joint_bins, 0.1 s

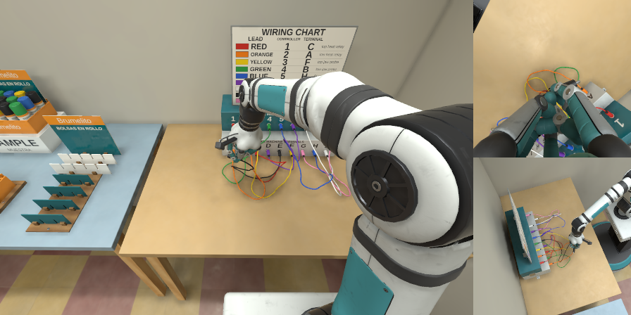R joints -17 8 106 7 59 28, 535 175 1041, 9 14 -99, 97 -25 5, 16, tips 0 25 104, 10 -5 149, 6 11 148, 4 -11 125, 23 10 79. Torso joints 608. Base. Head 0 45. Camera 23 188 1557, 71 0 -71, 0 -100 0

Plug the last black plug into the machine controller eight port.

129 128 129 126 126 143 35 128 128 128 128 128 128 128 128 128 128 128 128 128 128 128 128 128 128 128 128 128
